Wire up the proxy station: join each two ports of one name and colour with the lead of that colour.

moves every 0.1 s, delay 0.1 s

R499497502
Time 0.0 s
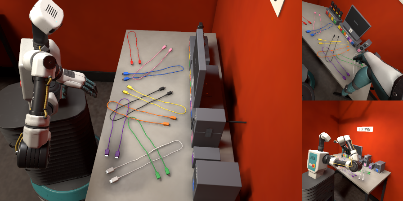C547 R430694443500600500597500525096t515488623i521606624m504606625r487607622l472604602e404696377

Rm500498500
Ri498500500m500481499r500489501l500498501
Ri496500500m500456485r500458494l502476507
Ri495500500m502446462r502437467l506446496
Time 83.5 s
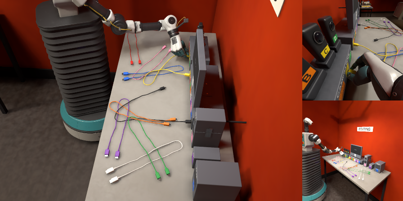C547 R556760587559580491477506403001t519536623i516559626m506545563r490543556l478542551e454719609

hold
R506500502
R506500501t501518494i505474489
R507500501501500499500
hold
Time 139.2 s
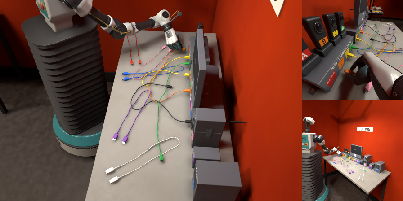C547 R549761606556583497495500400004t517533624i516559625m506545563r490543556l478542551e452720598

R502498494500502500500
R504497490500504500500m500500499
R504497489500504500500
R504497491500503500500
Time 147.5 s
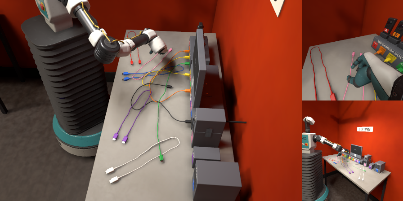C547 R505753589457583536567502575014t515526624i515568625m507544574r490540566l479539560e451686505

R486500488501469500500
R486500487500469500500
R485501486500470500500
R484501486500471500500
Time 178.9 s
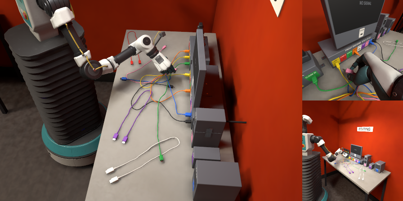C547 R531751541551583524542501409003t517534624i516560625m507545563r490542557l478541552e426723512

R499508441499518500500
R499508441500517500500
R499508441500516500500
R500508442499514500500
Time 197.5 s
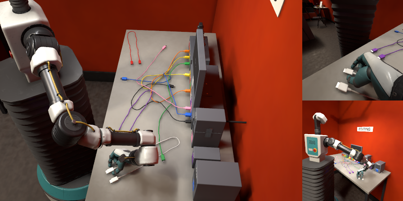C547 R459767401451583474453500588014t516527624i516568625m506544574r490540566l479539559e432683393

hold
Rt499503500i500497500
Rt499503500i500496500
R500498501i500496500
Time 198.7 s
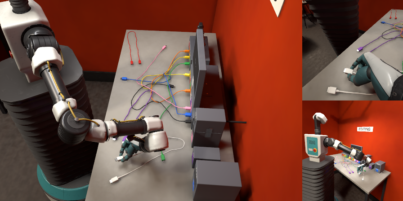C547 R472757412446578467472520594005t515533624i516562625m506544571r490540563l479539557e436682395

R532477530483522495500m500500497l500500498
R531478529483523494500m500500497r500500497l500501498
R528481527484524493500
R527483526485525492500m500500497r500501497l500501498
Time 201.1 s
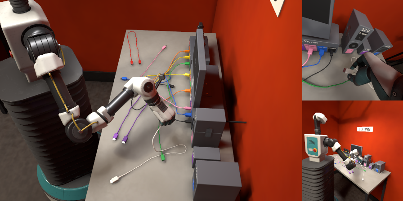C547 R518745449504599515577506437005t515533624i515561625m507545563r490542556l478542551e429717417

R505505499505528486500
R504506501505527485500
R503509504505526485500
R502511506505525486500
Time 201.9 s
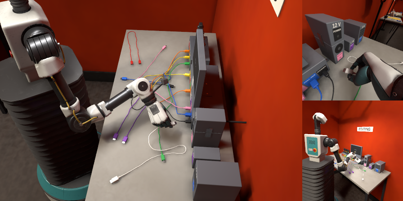C547 R523752451550586509519499402005t515533624i515561625m507545563r490542556l478542551e421733444

R500503506501506495500
hold
hold
R499499500
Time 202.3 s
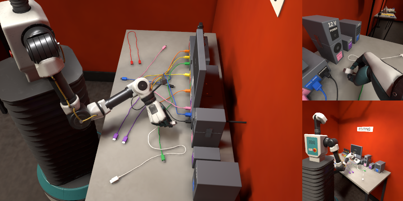C547 R523754453556583506511500401005t515533624i515561625m507545563r490542556l478542551e420735450

hold
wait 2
R499499500
hold
hold
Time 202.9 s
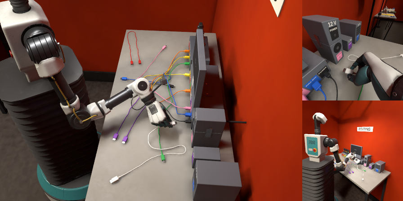C547 R523754453556583506511500401005t515533624i515561625m507545563r490542556l478542551e420735449

hold
B501502499
B506508497
B513517493
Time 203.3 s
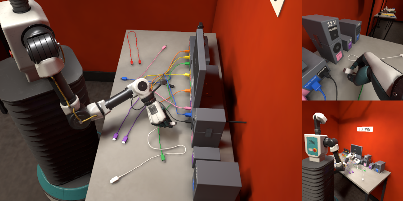C547 R523754453556583506511500401005t515533624i515561625m507545563r490542556l478542551e420735450

B520526490
B526533487
B532540484
B536545482
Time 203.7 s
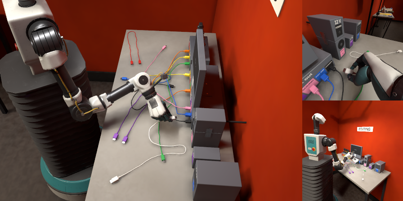C547 R524754463556583505508500400005t515533624i515561625m507545563r490542556l478542551e421735462

B539549481
B541552480
B541552479
B539550480
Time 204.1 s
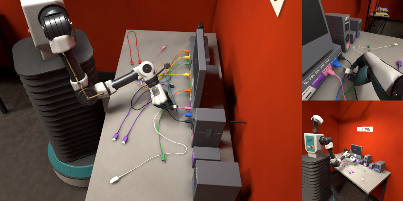C547 R527754482556583501502500400005t515533624i515561625m507545563r490542556l478542551e423735485

B538548481
B535545482
B531539484
B525532487
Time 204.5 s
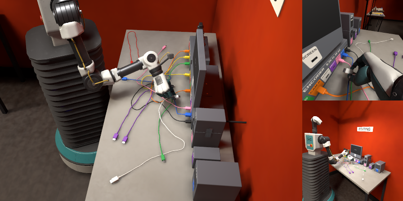C547 R531754499556583498496500400005t515533624i515561625m507545563r490542556l478542551e428735508

B519525490
B512516494
B506507497
hold
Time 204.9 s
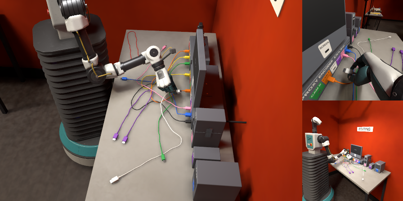C547 R533754507556583496494500400005t515533624i515561625m507545563r490542556l478542551e430735520

hold
hold
hold
hold
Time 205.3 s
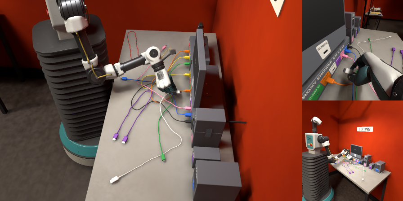C547 R533754505556583496494500400005t515533624i515561625m507545563r490542556l478542551e430735521

hold
hold
hold
R505508498
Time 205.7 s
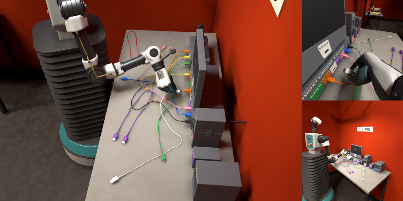C547 R533754506556583496494500400005t515533624i515561625m507545563r490542556l478542551e430735521

R511517496
R517517496
R519510497
R517504499
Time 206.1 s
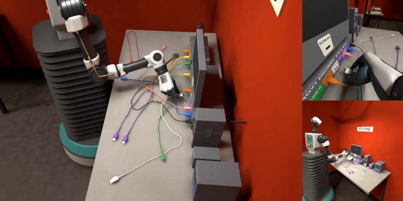C547 R538760504556583496494500400005t515533624i515561625m507545563r490542556l478542551e433734522

R511501500
R505499500
hold
hold
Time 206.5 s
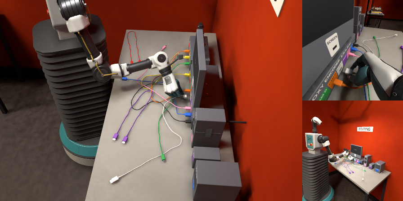C547 R542761504556583496494500400005t515533624i515561625m507545563r490542556l478542551e437733523

hold
R500498502500505500500t503517494i503483493
R502498503500510500500t503518494i503482493
R504498504500509500500
R504498503500506500500
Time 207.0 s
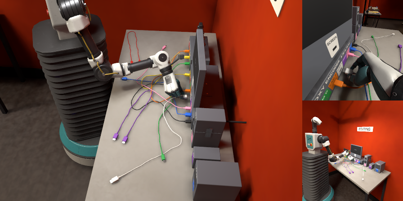C547 R542761504555583493487500401005t516533624i515561625m507545563r490542556l478542551e440733526

R503498501500503500500
R503499500
R503498500
R503498500
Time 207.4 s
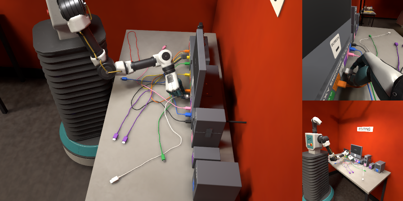C547 R544761504555583490482500402005t516533624i515561625m507545563r490542556l478542551e443732528

R502498501
R502498501
R503498501
R504498500
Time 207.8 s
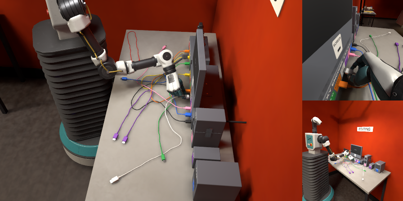C547 R545761504555583490482500402005t515533624i515561625m507545563r490542556l478542551e444732528

hold
hold
hold
R504498500500500499500t505527489i505475489r500501500
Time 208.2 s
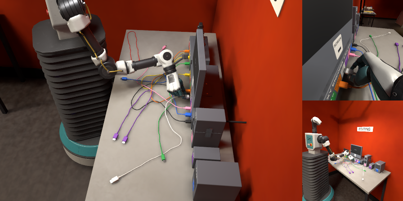C547 R545761504555583490481500402005t514533624i515561625m507545563r490542556l478542551e445732528

R505498500501501499500t505529487i505472487
R506498500501502498500t506531487i506471486
R506498501
Ri506470486
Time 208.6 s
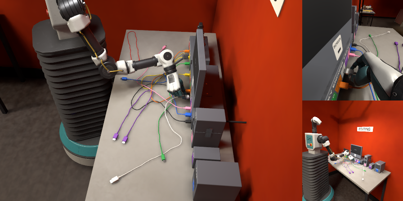C547 R546761504555583489479501402004t513534624i515561625m507545563r490543556l478542551e445732528

R506498501501500499500
hold
hold
R501498501499498500500
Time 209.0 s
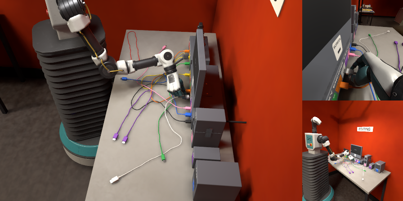C547 R546761504555583490479502402004t512534624i515561625m507545563r490543556l478542551e446731528

R497499502498497500500
R496499502498497500500
R496499503
R496498503
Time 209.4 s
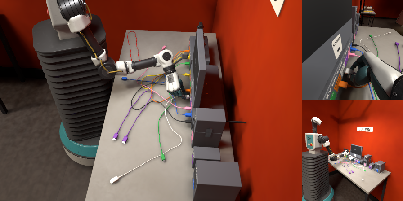C547 R545761504555583490482500402004t515534624i515561625m507545563r490543556l478542551e444732528

hold
hold
hold
hold
Rt505529487i505472487
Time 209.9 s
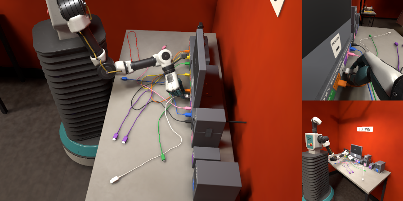C547 R544761505555583490482500402004t516534624i515561625m507545563r490543556l478542551e443733528

Rt505526489i505475489
R500497501t504524490i504476490
R501497501t503522491i504478491
R502498501t502521492i503479492
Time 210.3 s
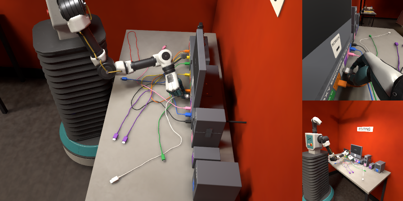C547 R544761505555583490482500402005t517534624i517561625m507545563r490543556l478542551e443732528

R503499500
R503498500t502520493i502480492
R502498500t502519493
hold
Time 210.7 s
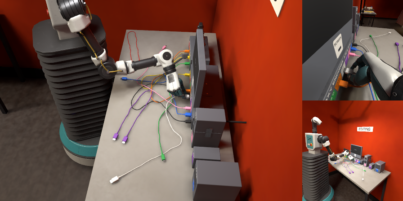C547 R545761505555583490482500402005t516533624i515561625m507545563r490543556l478542551e444732529

R502498501500500500500
Ri503481493
hold
hold
R502498500500501499500t504527489i505473488
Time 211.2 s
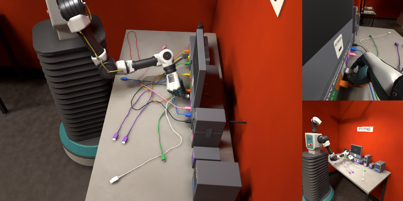C547 R545761505555583490482500402005t516534624i515562625m507545563r490543556l478542551e445732529

R503498500501502499500t504529487i506470486
R505498500502503498500t505530487
R507498500502503497500
R508498501502503497500
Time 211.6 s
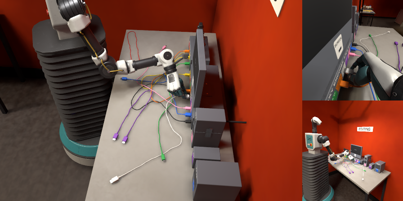C547 R546761505555583490479502402004t514534624i515561625m507545563r490543556l478542551e445732529

R509498502502503497500
R510498502502504497500
R510498502502503497500
R509497502502502497500
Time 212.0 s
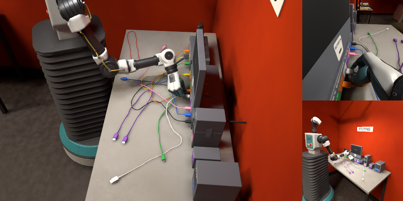C547 R547761505557581489474505404004t513534624i515562625m507545563r490543556l478542551e447731530

hold
hold
R503498501t508522491i505476490
R501498501t502508498i501492498
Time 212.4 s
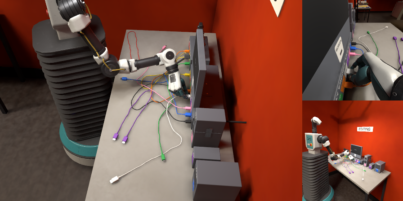C547 R548760505558581489472507404004t512535623i515562625m507545563r490543556l478542551e448731530

R501498501t499498500i496501500
R501497501t499496500i492503499
R497498501t501494500i498504499
R494496501t502490501i498506499m500499505r500498503l500498504
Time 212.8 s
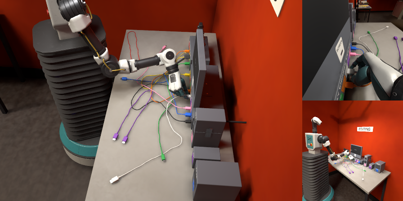C547 R548760505559580489473507404006t511534623i517565626m507545563r490543556l478542551e448731530

R487490501t503493501i498506500m500499506r500499503l500499503
R480486500500502500500i499502500m500500506r500498506l501498505
R476484493499507501500i500499500m500500506r500500504l501500503
R478485485499511501500t501499500m500499505r500500504l500500503
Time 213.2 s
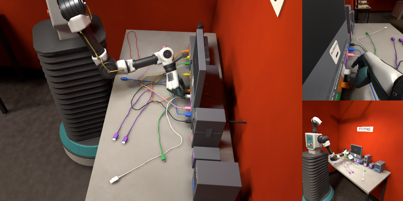C547 R544758505559580489472507404017t514525624i515571625m507544568r490541560l478540555e444732528

R486489479499512501500r500500502l500500502
R493494477499511501500r500500502
R498497484m499500501l500500501
Rr500499501l501500501
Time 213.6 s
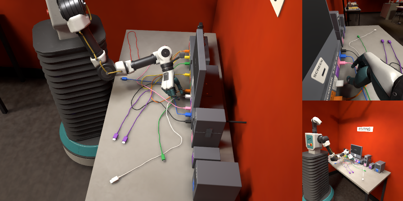C547 R537754497555581479458506410017t515524624i515570625m507543573r490541564l478540558e444731524

Rr500499501
Rr500499501
Rl500500501
hold
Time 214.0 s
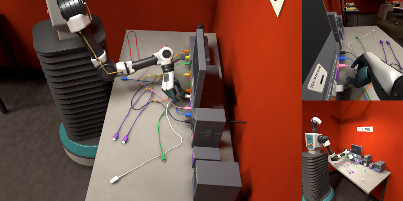C547 R537754495554581478456505410017t515524624i515570625m506543574r490540566l479539559e445731523

B500499499
B499494489
B498486472
B496478456
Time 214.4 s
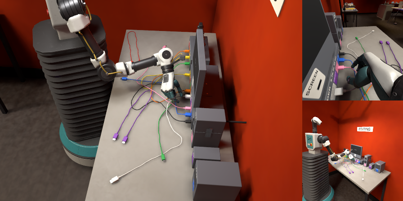C547 R536753491554581477454505411017t515524624i515570625m506543574r490540566l479539560e444731521

B495474449
B495475453
B497482465
B498492484
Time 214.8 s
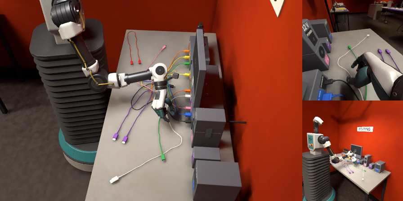C547 R522754460550581470442506419017t515524624i515570625m506543574r490540566l479539560e436731504

hold
hold
hold
hold
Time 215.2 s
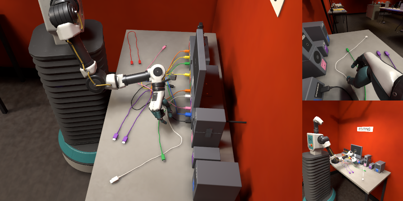C547 R521753460550581469441505419017t515524624i515570625m506543574r490540566l479539560e434731502

hold
hold
hold
hold
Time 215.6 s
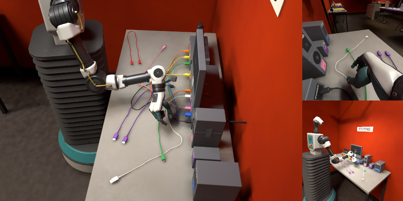C547 R521754458550581469441506420017t515524624i515570625m506543574r490540566l479539560e434731502

hold
hold
R496498489500504500500
R494498478500509501500
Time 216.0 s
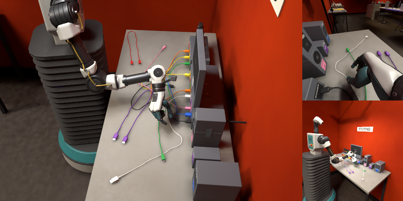C547 R521754458550581469441505420017t515524624i515570625m506543574r490540566l479539560e434731502

R492497469499514502500
R491497467499518502500
R491497465499521502500
R491497465499523502500
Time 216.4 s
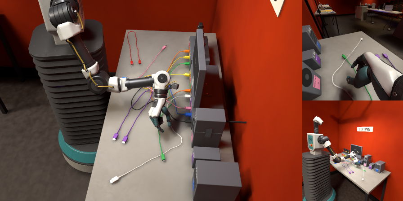C547 R517754445540582459425503434017t515524624i515570625m506543574r490540566l479539560e438727496

R491497467500521502500
R492497469500518502500
R493499473500514502500
R494501478500510501500
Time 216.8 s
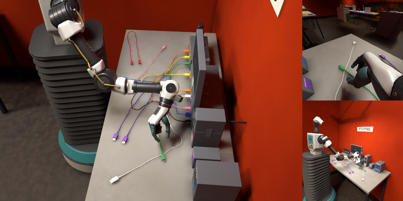C547 R513753431525583449410501457017t515524624i515570625m506543574r490540566l479539560e448720491

R495503484500506500500
R497504490
hold
R499499500500500500500
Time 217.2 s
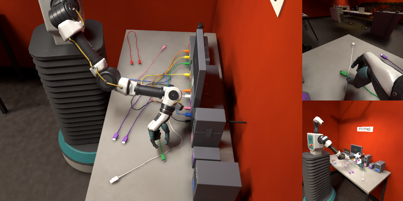C547 R512756425520583448407500464017t515524624i515570625m506543574r490540566l479539560e452716489

hold
hold
hold
R501505493t500502500i500498500
R504512485t501508499i501492499m500500499r500500498l500500498
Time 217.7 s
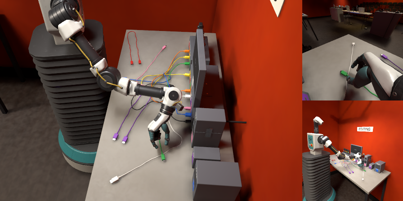C547 R512756425520583448407500464017t515524624i515570625m506543574r490540566l479539560e452716489

R505517482499501500500t500503500i500497500m500501500r499500500l500499500
R504518485t501508498i501491498m500501498r500500498l500500498
R502516490500500500500t499496501i499503501m500500501r500500501l500500501
R500511496i499504501
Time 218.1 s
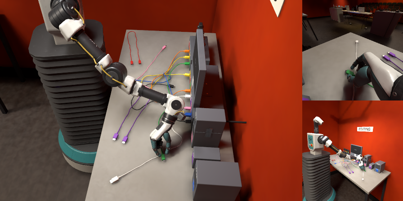C547 R514764417519583447406500465007t516531623i516563624m506544572r490540564l478539558e460710491

R498505503
R496501507t500498500
hold
hold
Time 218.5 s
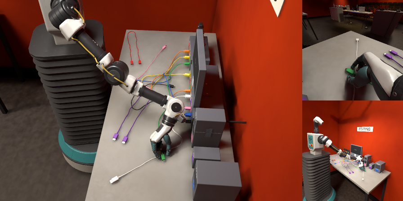C547 R514766418520583448406500465015t515526624i515568626m506543574r490540566l478539560e462709492

R498498501
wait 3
Rt499499500
R497497501
hold
hold
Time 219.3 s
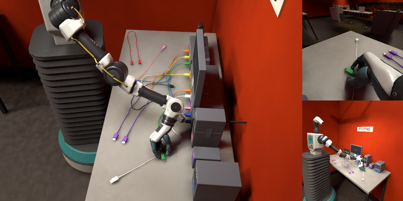C547 R514766418520583448406500465015t515525624i515568626m506543574r490540566l478539560e461710492

hold
R499498502t500505500i500494500
R499499502
Rt500505500i500494500
Rt500504500i501493500
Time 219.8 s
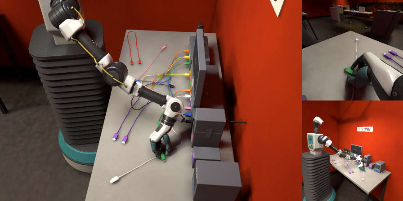C547 R514766418520583448406500465010t515528624i515564626m506543574r490540566l478539560e461710492

Rt500504500i501494500
Rt500504500i501493500
Rt499503499i500496498
Rt500509497i501490496m500500498r500500499l501500499
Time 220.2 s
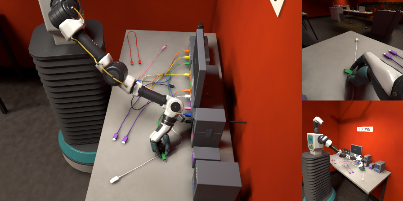C547 R514766419520583448406500465005t516531625i516558627m506543574r490540566l478539560e461710492

R498496500t501516495i503485494m500500497r500500497l501500497
R498491501t501518494i503484494m500500497
R498485501t501515496i502486495m500500497r500500497l501500497
R498482501t501509498i500491497m500500497r500500497
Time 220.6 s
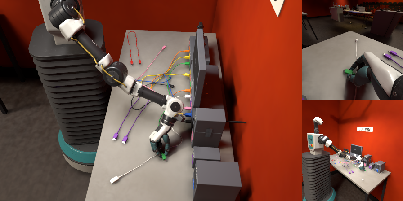C547 R513766418520583448406500465003t515532624i517557626m506543571r490540563l479539557e460710491

R499487501t502507498i501492497m500500497l501500498
Rm500500497r500500497l500500498
R499497501m500500497l500500498
Rm500500497r500501498l500501498
